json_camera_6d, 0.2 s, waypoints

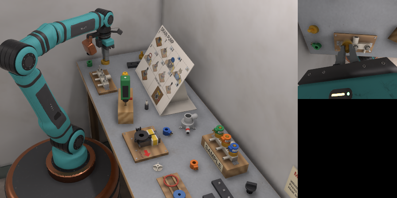R -227 -219 1916, -1 80 60, 61 48 -63, 13. Camera 1112, 2 -80 -60
{"arm": {"position": [-0.227, -0.219, 1.916], "rotation": [0.791, -0.358, 0.496, 0.611, 0.480, -0.629], "gripper": 0.013}}

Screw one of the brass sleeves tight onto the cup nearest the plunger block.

{"arm": {"position": [-0.256, -0.217, 1.922], "rotation": [0.613, -0.465, 0.639, 0.790, 0.382, -0.480], "gripper": 0.000}}
